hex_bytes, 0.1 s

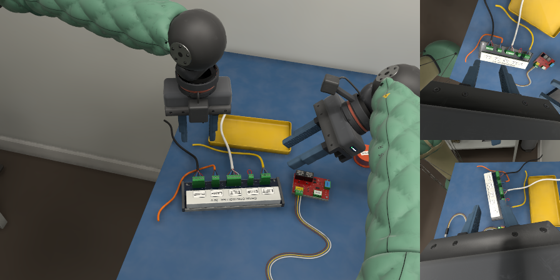R 162 561 459, -71 70 -4, -6 -1 100, 41. L -16 543 488, 0 100 1, 100 0 6, 41. Camera 728, 1 75 66, 100 -1 0

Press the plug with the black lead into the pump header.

done
